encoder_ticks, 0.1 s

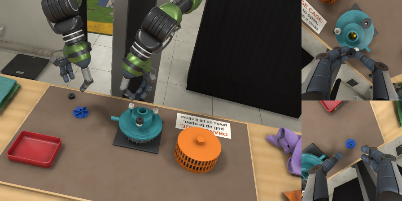R joints 9 -8 101 27 -76 122, 419 -246 170, -8 -9 -99, -69 -71 12, 44, tips 0 -31 145, 12 30 147, -12 30 147. L joints -32 10 79 21 -62 142, 462 -56 161, -4 9 -99, 43 -90 -10, 12, tips 0 15 145, 12 -14 146, -12 -13 147. Torso joints 823. Base. Camera 1149 -153 740, -74 16 -65, 10 99 12
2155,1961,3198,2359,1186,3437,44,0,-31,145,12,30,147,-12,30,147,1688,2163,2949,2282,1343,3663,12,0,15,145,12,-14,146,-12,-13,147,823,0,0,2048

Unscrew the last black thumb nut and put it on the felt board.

2033,2017,3131,2325,1253,3546,44,0,-31,145,12,30,147,-12,30,147,1778,2132,2996,2312,1302,3599,0,0,7,142,12,-8,144,-12,-7,144,823,0,0,2048
